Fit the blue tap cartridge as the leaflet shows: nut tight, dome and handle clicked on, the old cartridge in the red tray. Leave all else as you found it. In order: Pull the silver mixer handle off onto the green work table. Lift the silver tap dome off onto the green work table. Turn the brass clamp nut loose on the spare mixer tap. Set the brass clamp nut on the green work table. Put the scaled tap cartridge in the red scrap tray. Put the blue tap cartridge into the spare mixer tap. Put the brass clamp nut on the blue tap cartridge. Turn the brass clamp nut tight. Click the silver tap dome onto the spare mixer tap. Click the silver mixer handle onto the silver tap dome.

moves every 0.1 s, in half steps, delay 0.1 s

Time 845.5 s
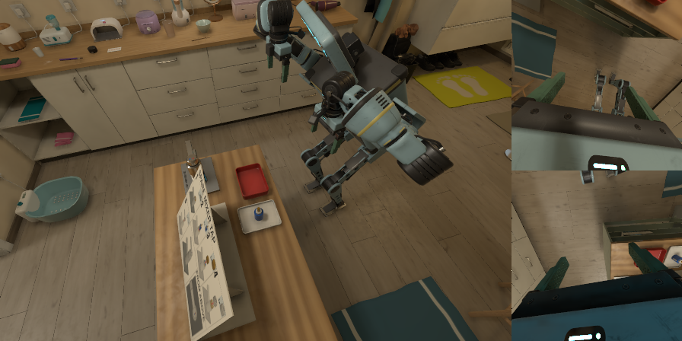C553 R517630472500600501543501410110e508611539 L555651398499600500458500591110e609625350

hold
R500496500 L500496500
R501486502e504484502 L500484500e488506497
R503472500e508468504 L501470502e479502495
R503460500e510458503 L501462502498500501500e482490499
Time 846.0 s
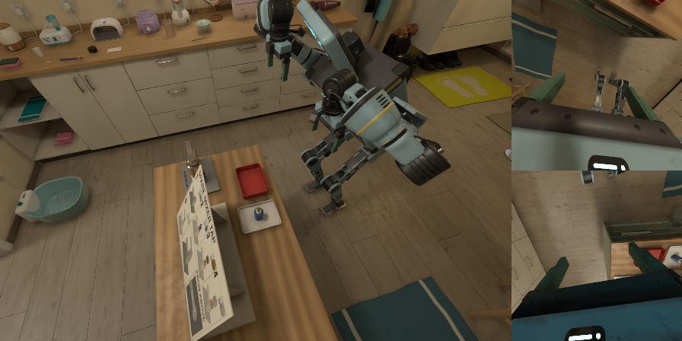C553 R517627472500600501543501410110e509608539 L555647398499600500458500591110e607625350

R501452502e510456500 L502454499e484482502
R500446500e512454499 L502446499500500500500e486476505
R500452500498500501500e510456500 L500452500e494468505
R500460500e508460501 L498460501e501464504
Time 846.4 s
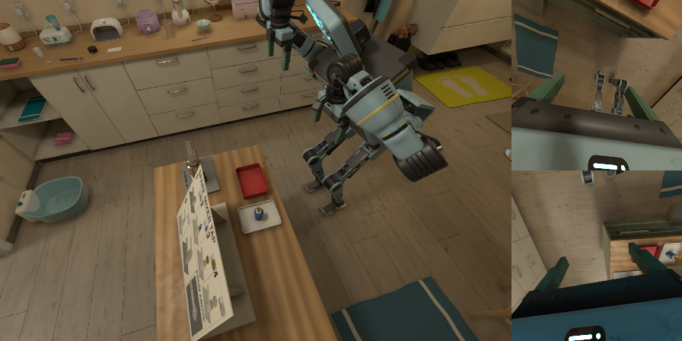C553 R518616472500600501543501410110e512598539 L555636398499600500458500591110e604619351

R500464500e507462500 L500464500e502464503
R500462500e506462498 L500462500e505462504
R500460500e507460500 L499460498e505460504
R500460500e507460500 L500460500e505460504
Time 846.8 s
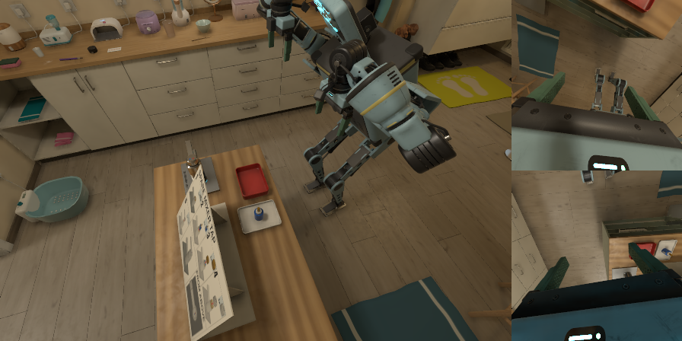C553 R518607472500600500543500410110e513589539 L555628398499600500458500591110e605611352

R500462500e507460500 L500462500e504462502
R499462498e507460500 L500462500e502462503
R499462498e507460500 L500462500e504462502
R500462500e506460498 L500462500e505460504
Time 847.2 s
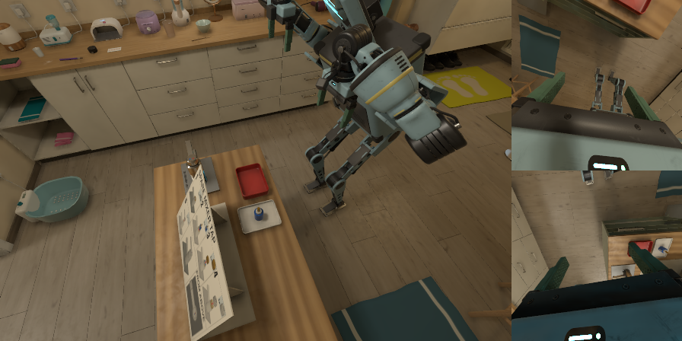C553 R518598472500600500543500410110e515580539 L555619398499600499458500591110e606602353

R498464501e504462499 L498464501e504462502
R497472500e502464503 L497472500e506466501
R497486500502500499500e500476503 L497486500e504478499
R497498500
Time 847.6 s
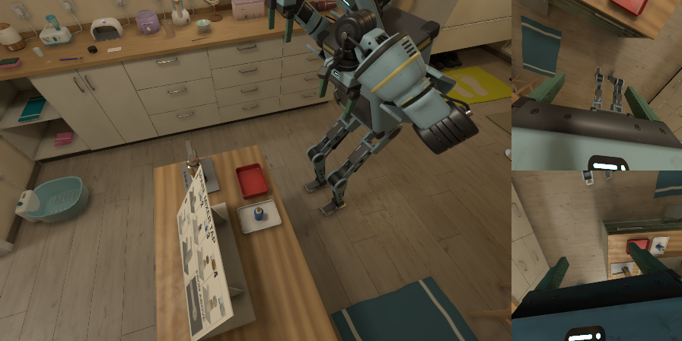C553 R517592472500600501543501410110e515573540 L555613398499600499458500591110e607595353

L500502500502500499500
R500500500
hold
hold
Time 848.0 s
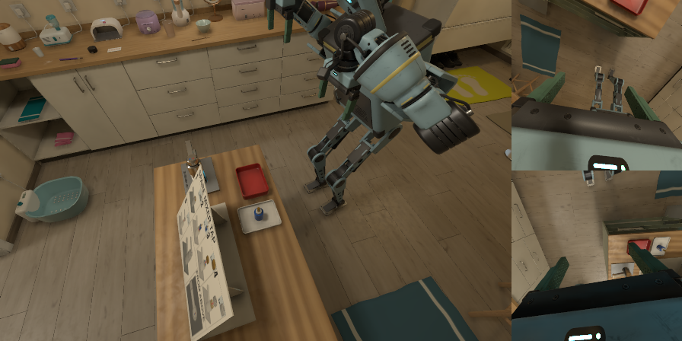C553 R517593472500600501543501410110e515574539 L555614398499600500458500591110e607596353

B501501500
R500498500 B503503499
B506507498
B510512497
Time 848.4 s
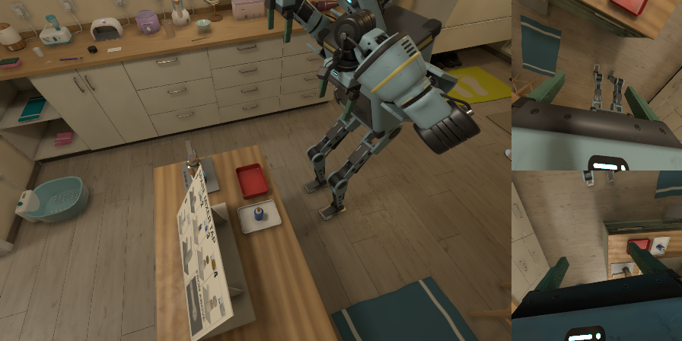C553 R517593471500600501542501409110e515574538 L554613397499600500458500591110e606595351

B513516495
B516519494
B520523493
L499500498 B523526493
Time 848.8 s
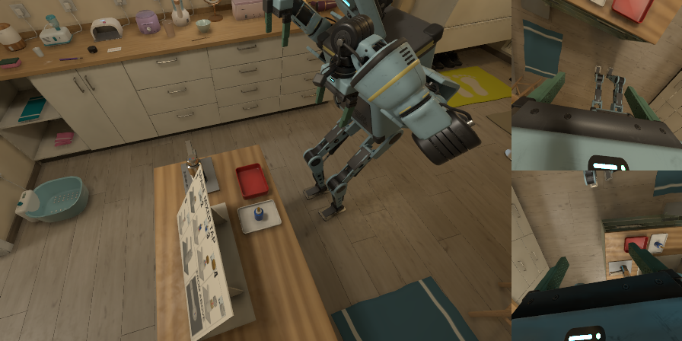C553 R514593462500600501541501409110e513574529 L550613387499600500460500592110e600595341

B525529492
B526531491
B528533490
B530535490
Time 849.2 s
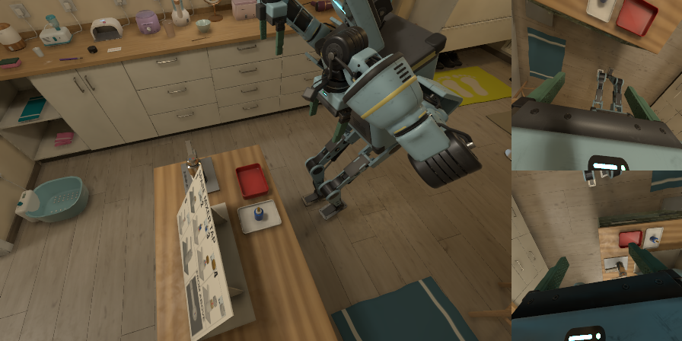C553 R508593448500600501538501408110e509574515 L542613372499600500462500593110e592596325

B531537490
B532537489
B532537489
B532537489
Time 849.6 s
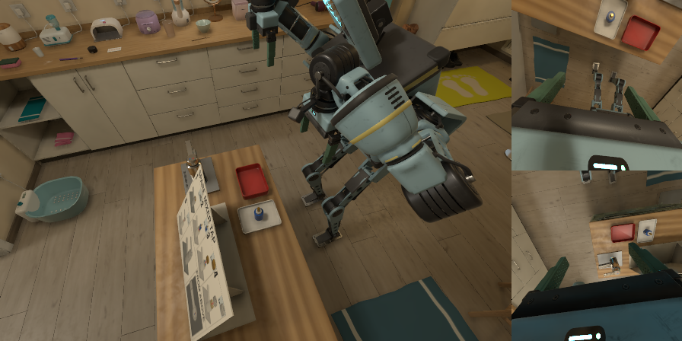C553 R501593431500600501535501406110e504573498 L532613354499600500466500594110e580595305

B532537490
B531536490
B530535490
B528533490
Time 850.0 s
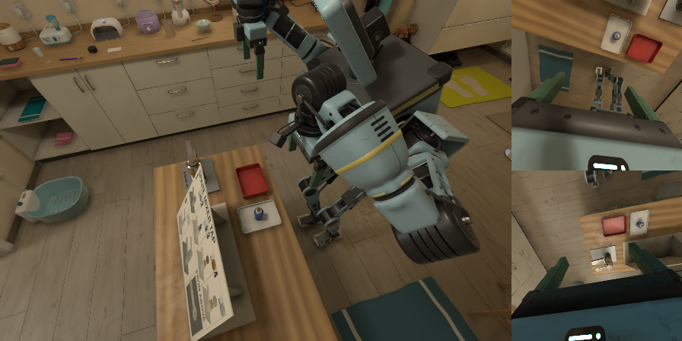C553 R493593414500600501532501405110e498573482 L522614336499600500468500595110e569596286

B526530491
B523527492
B521525493
B519522494
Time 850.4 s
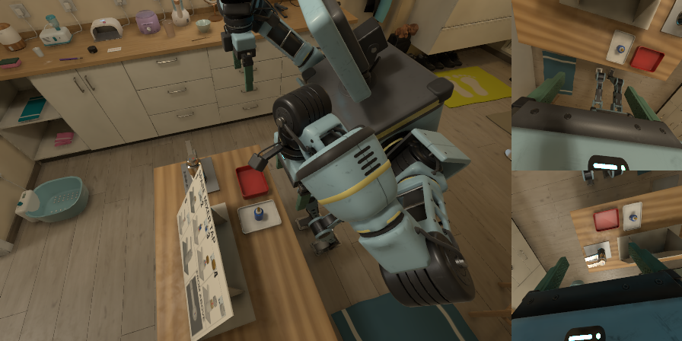C553 R487593402500600501530501405110e494573469 L514613324499600500471500596110e559596272

B516518495
B512514496
B508510497
B505506498
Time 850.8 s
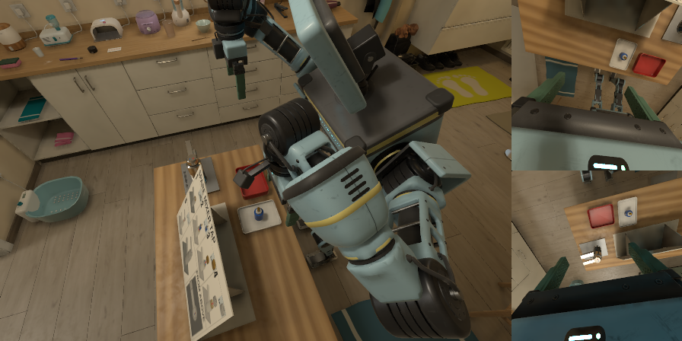C553 R483593395500600501529501404110e491573463 L509614316499600500472500596110e554596265

hold
hold
hold
hold
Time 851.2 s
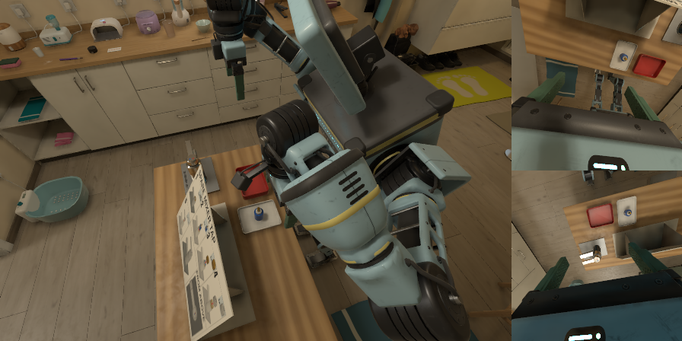C553 R483593395500600501529501404110e491573462 L509613316499600500472500596110e554596264

hold
L499500498500504500500
L492502499500522500500e504490502
L483504497500544500500e508480504
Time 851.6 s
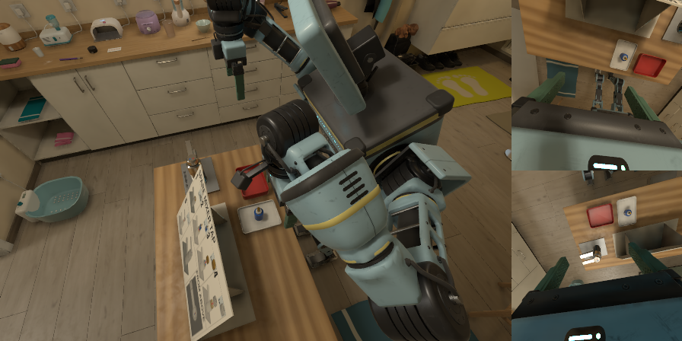C553 R483593395500600501529501404110e491573462 L508614316499600500479500598110e554595264

L472508493500566500500e499488506
L460510490500582500500e482506509
L445514486500588500500
L434518484500592500500
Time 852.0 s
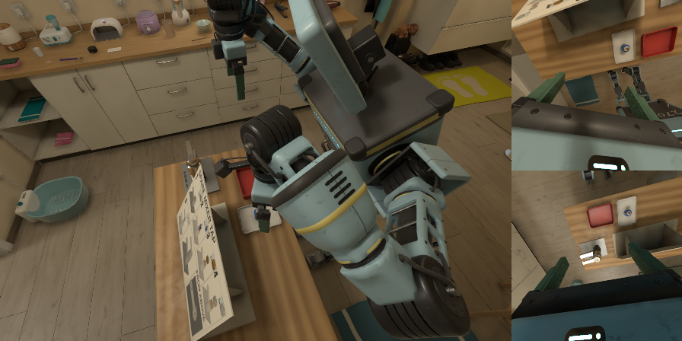C553 R483593395500600501529501404110e491574462 L500616314500600500536500593110e550595266

L428518483501594502500
L425518483501594502500e462516523
L427518482500592500500
L428520483498592501500
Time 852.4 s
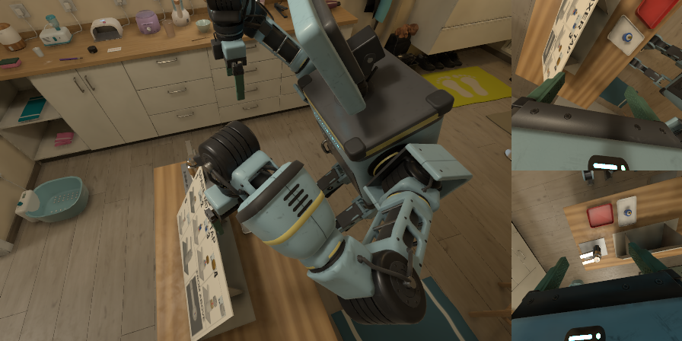C553 R483593395500600501529501404110e491574462 L484620310501600501588499548110e541600271

L429518485500590503500
L431518484500588503500
L434518484500586503500e469498532
L438516486501588502500e478482534
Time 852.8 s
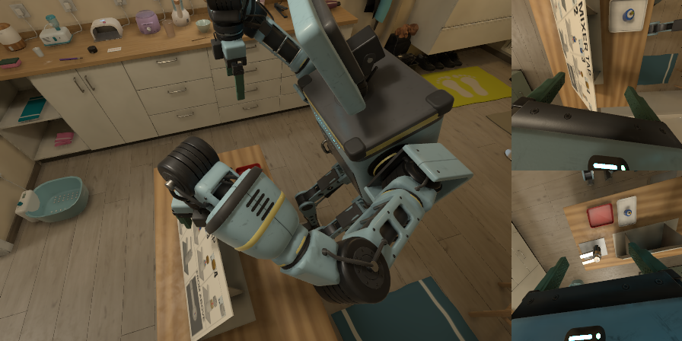C553 R483593395500600501529501404110e491573462 L469624306501600500598499483110e533602278

L442512485500588503500e476486535
L449512488500590503500e472498536
L456510490500594503500e476500532
L465508493500590503500e485496526
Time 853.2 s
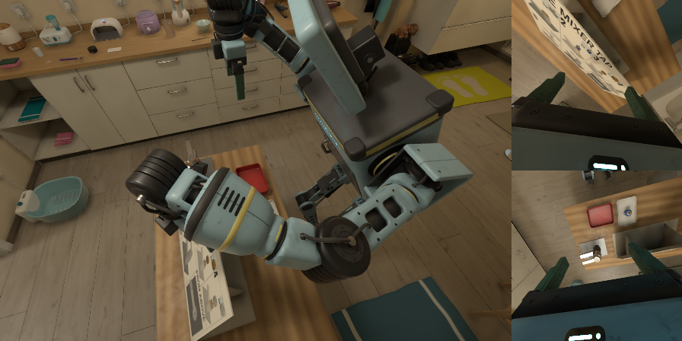C553 R483593395500600501529501404110e491573462 L458626303501600500565500424110e527600286

L476506495501576502500e490492520
L488502497501554502500e495490511
L494500499500526503500
hold
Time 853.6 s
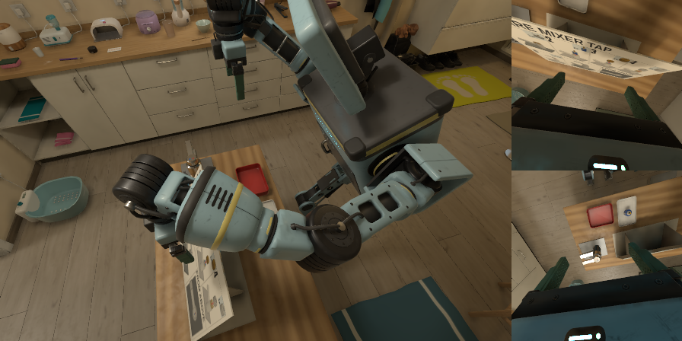C553 R483593395500600501529501404110e491574462 L454627302500600500529500404110e526599289

L499500498500500500500
L500500500
hold
R497504500500504500470 L506500498500494500500
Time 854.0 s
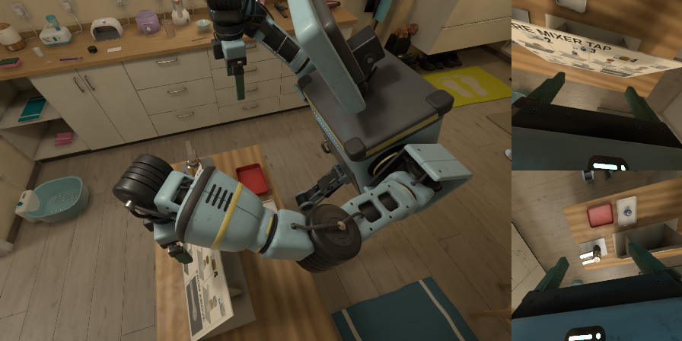C553 R483593395500600501529501404110e491574462 L454627302500600500529500404110e526599289

R487514499500514500500 L520500493500478500500
R472530498500528500500 L538500487500460500500e535488457
R452552498500544500500 L568502478500438500500e559482432
R433572497500554500500 L592502470499422498500e584482419
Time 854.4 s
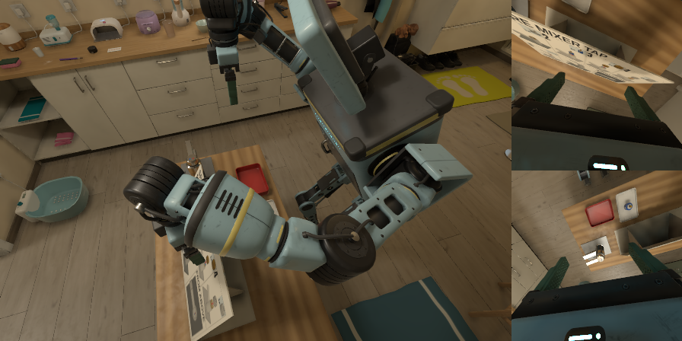C553 R477599395501600501508501400100e489576463 L463627300499600500555500417110e534597279

R425584496498558501500 L608506465500416497500e596488417
R420586496498558501500 L613508464502416499500e599498422
R419588497500558500500 L616514465500416500500e600512430
R420588496500558500500 L614518463499416498500e601520438
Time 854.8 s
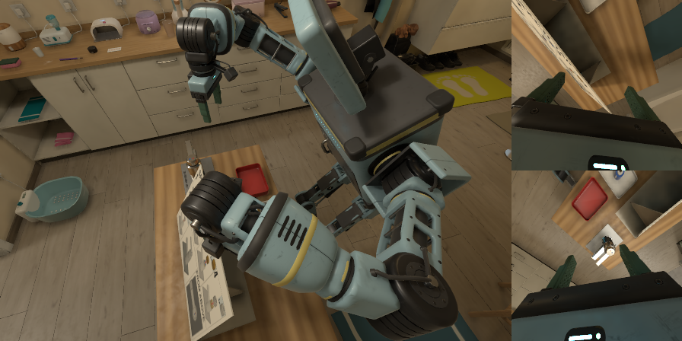C553 R460618394501600501464501407080e485584463 L487630292499600500594501466110e556597262

R420590496498558501500 L613524462500416497500e603522447
R420590496500558503500 L610532464500416497500e606526455
R423590497500558503500 L605542468500416497500e599540462
R429586498498558501500 L595548470499416498500e590548471
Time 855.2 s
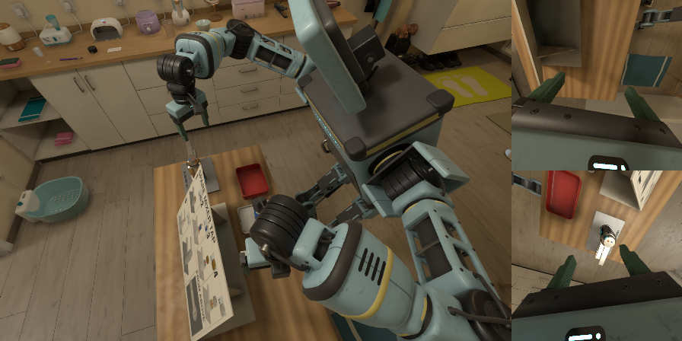C553 R443638393501600501428501431080e480593459 L511637285500600500596500529110e578604252

R440572497498558501500 L574548476500416500500
R456558498498554501500 L553544481500420500500
R473540497500544503500 L533532488500438497500
R487524499501530502500 L518520494500458497500
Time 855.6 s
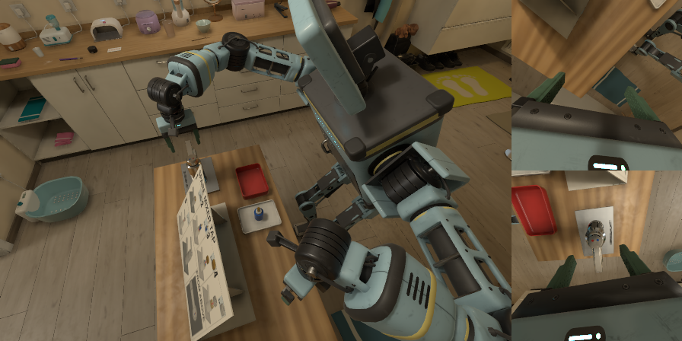C553 R433652393500600500406500465080e477599455 L524646281500600500565500576110e592612249

R494510499500514500500 L507508500500478500500
hold
L500500500
hold
R503504500500500500490
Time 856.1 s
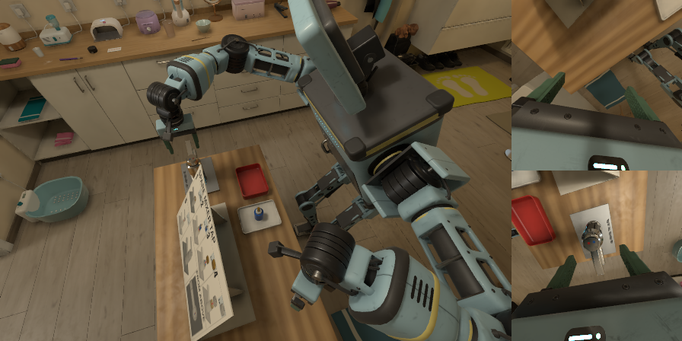C553 R432653392500600500404500471080e477600455 L525648281500600500557500582110e593612249

R507516500
R512532499502498499500
R512550499502496499500
R510558500
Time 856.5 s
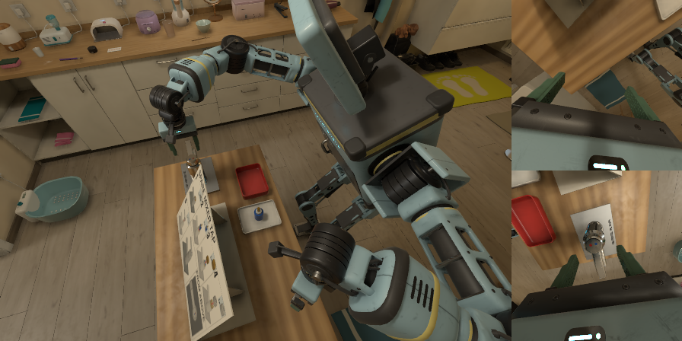C553 R434658392501600501405501470070e476602456 L525648281500600500557500582110e593612249

R506556501
R500544500
R502530499e499506498
R500516500501500502460
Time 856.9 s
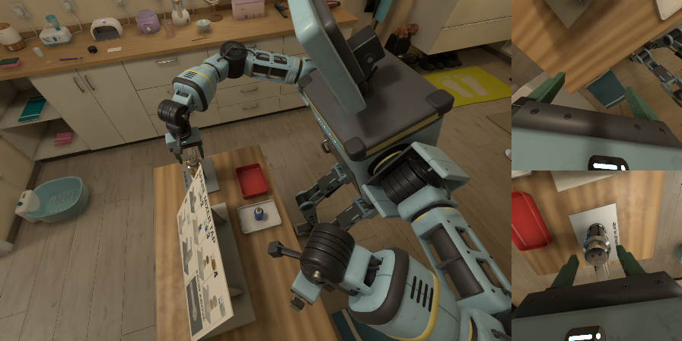C553 R435669392501600501405501469070e476606456 L525648281500600500557500582110e593612249

R500506500
R500502500
hold
hold
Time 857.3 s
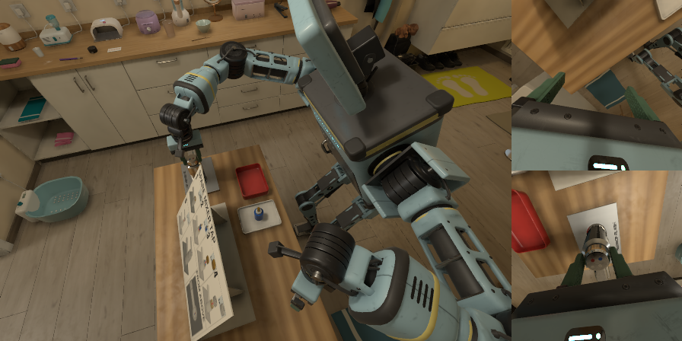C553 R435670392500600501405501469041e476606456 L525648281500600500557500582110e593612249

hold
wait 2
R500494500
R500486500
R500474500
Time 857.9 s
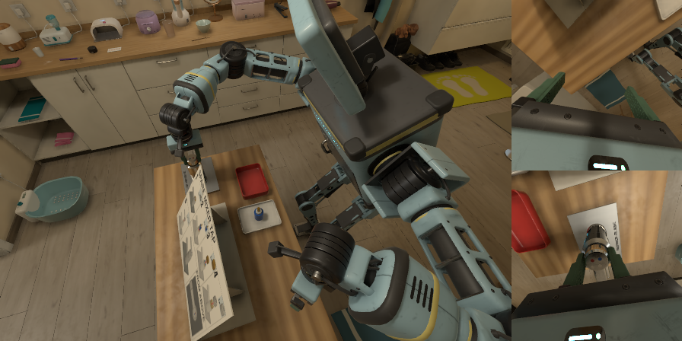C553 R435669392500600501405501469041e476606456 L525648281500600500557500582110e593612249

R504464502
R523458511
R548460525
R577476540
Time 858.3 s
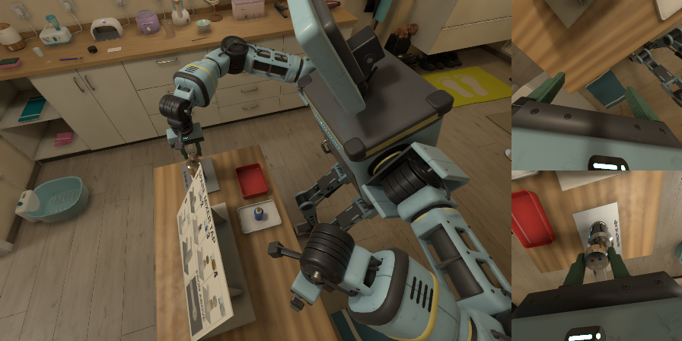C553 R440661395500600501405500469041e477601462 L524648280500600500557500582110e593612249

R601498553
R607528558e523496585
R605552555500502497500e522506578
R595572549
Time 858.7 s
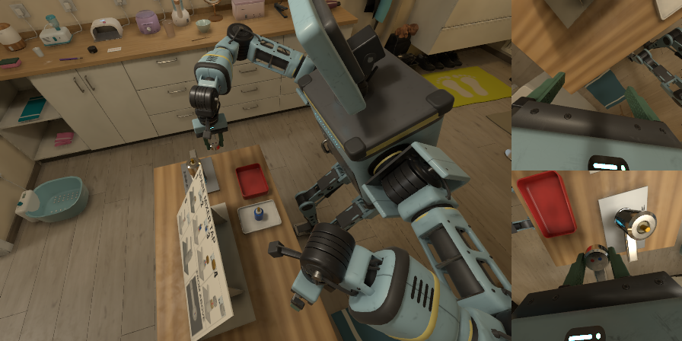C553 R462666407499600501405500470041e482600480 L525647281500600500557500582110e593612249

R586588546
R574598540
R564602533e501544522
R547596523500502500500e495540511
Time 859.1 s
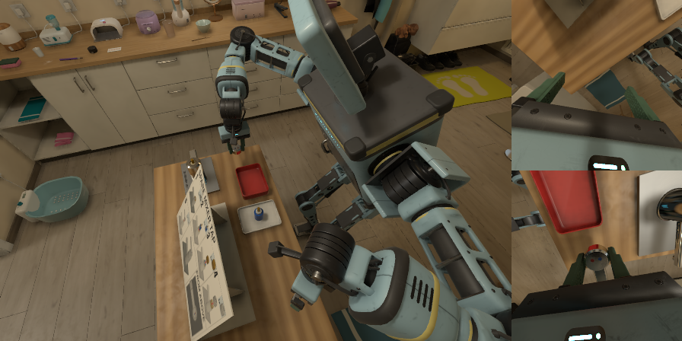C553 R479686416500600501405501470041e483609489 L525648281500600500557500582110e593612249

R529582516e496536501
R515556507
R507534502
R501518502
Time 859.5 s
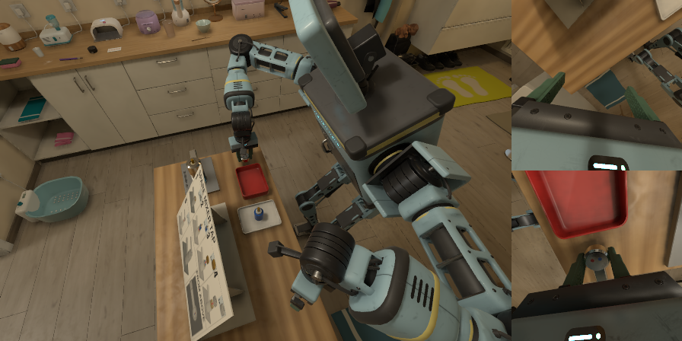C553 R483700418500600501404501471041e482615488 L524648281500600500557500582110e593612249

hold
hold
hold
R500510500
R500522500
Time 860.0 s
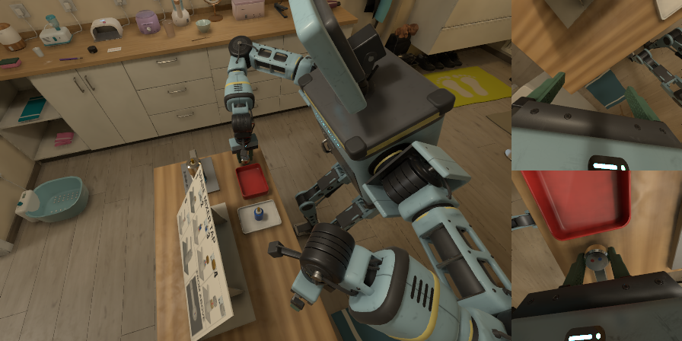C553 R483701418500600501404500471041e482616488 L525648281500600500557500582110e593612249

R500528500
R500524500
R500514500
hold
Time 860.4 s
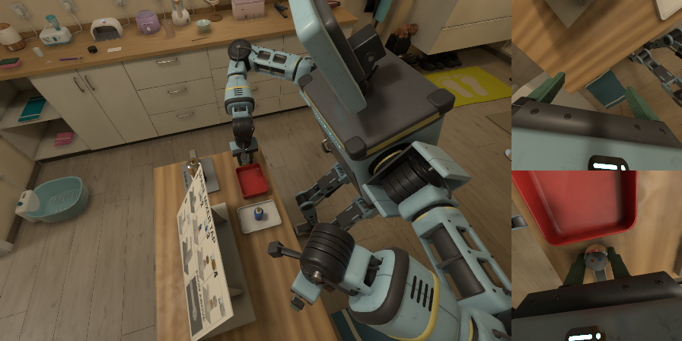C553 R483705418500600501404501471041e481618487 L525648281500600500557500582110e593612249

hold
R500500500500500500500
hold
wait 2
R500500500500500500529
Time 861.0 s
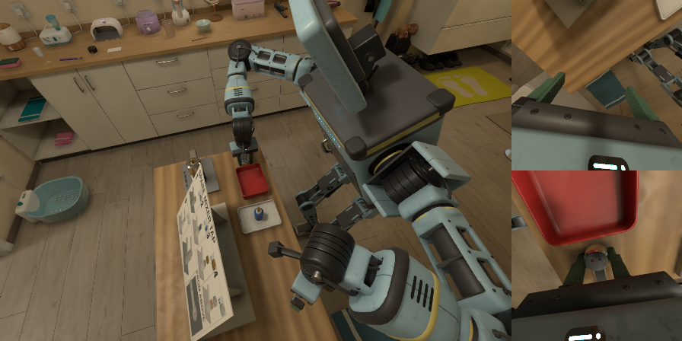C553 R483705418501600501404501471041e481618488 L525648281500600500557500582110e593612249

hold
hold
hold
hold
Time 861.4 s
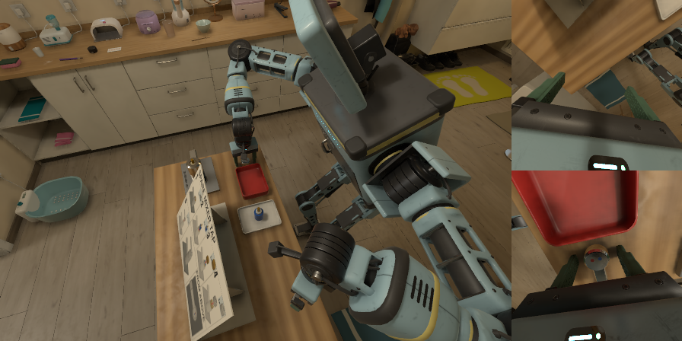C553 R483705418501600501404501471070e481618488 L525648281500600500557500582110e593612249

R500498500
R500494500
R500482500
R500466500500502500512
R496440498500514500500
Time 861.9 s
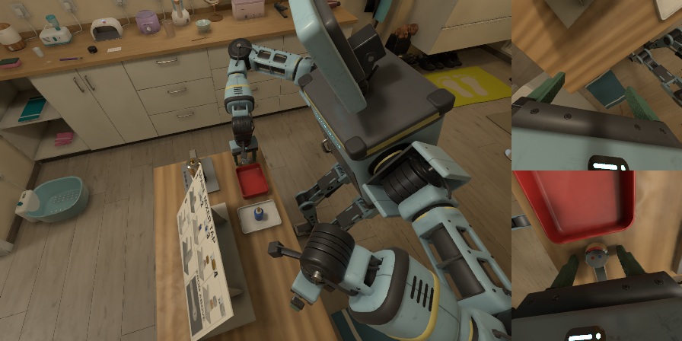C553 R483701418501600501404501471080e482616489 L525648281500600500557500582110e593612249

R488418494501532502500
R470404482500552500500e505450494 Le500500500
R450400472500570500500e501444482
R427412462500580500500e493456463
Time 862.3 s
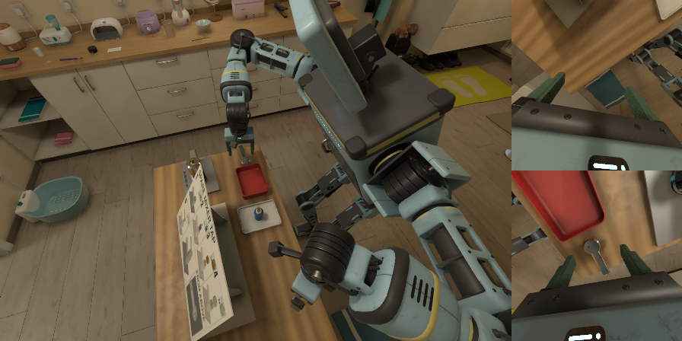C553 R476681415500600501400500508082e483606488 L525648281500600500557500582110e593612249

R411428453500582500500e486468451
R401444449500580500500e480476433
R395458445500580500500e479484424
R395468445501580502500e481486417
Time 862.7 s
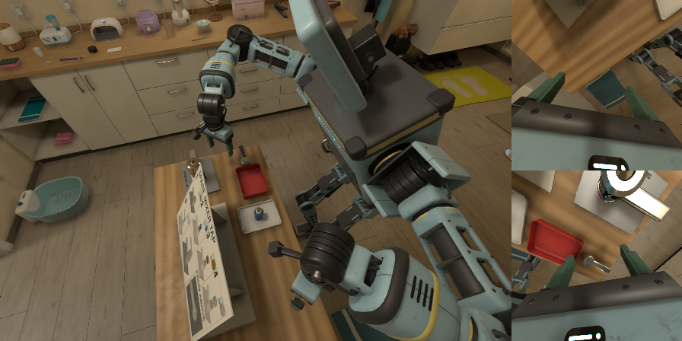C553 R455669403501600501424500565082e480601474 L525648281500600500557500582110e593612249

R399476447500580503500
R414488454500568503500
R434506467501550502500
R461530481501528502500
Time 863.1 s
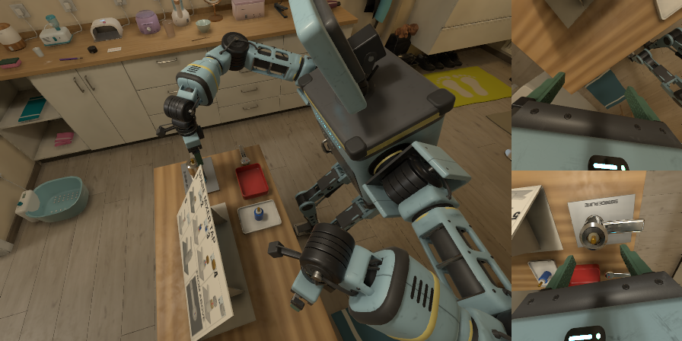C553 R437666393502600502465499594082e477601457 L525648281500600500557500582110e593612249

R485550493
R497556502
R500550503
R500536500
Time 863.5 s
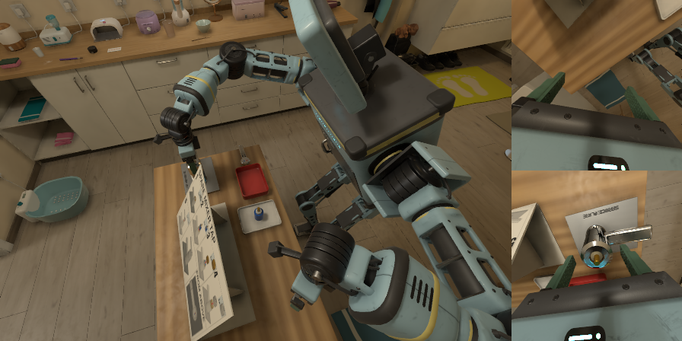C553 R435676392501600502469499595082e475607455 L525648281500600500557500582110e593612249

R500522500498500501462
R500510500
hold
hold
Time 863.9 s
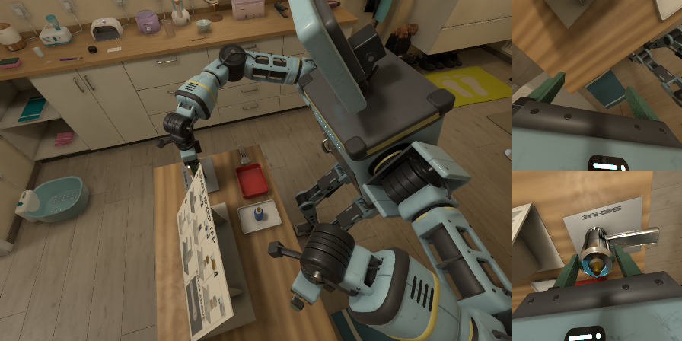C553 R435679392501600501469499595055e475608455 L525648281500600500557500582110e593612249

hold
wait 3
R500492500
R500484500
R500464500
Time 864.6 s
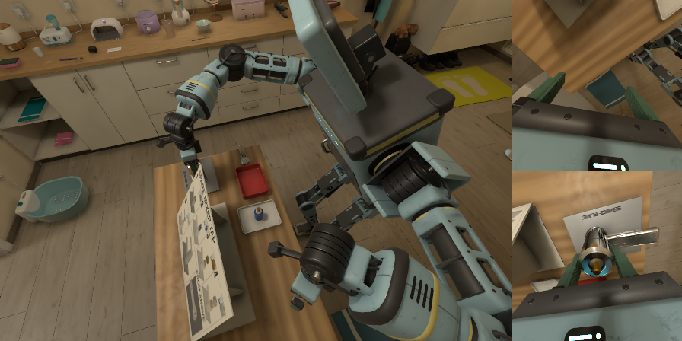C553 R435678392501600501469499595055e475608456 L525648281500600500557500582110e593612249

R500450500
R500440500
R504438502
R515448511502506499500
